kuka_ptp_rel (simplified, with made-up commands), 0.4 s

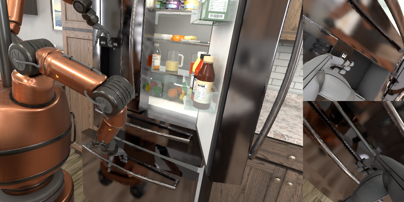R joints 70 79 17 116 -22 -38 -71, 314 -264 650, 0 0 -100, 97 25 0, 81, tips 13 -11 103, 18 89 104, 3 90 105, -11 90 102. L joints -28 10 6 118 -57 43 67, 427 39 1181, 0 0 -100, -100 0 0, 81, tips 13 10 103, 18 -89 104, 3 -89 105, -11 -90 102. Torso joints 170. Camera -184 -948 1270, 68 66 -32, 71 -70 8

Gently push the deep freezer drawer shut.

R: PTP_REL {A1 3.70, A2 14.55, A3 -0.18, A4 -18.41, A5 -9.08, A6 5.70, A7 1.80}
L: PTP_REL {A1 -0.03, A2 -0.06, A3 0.02, A4 0.04, A5 0.00, A6 0.03, A7 0.02}
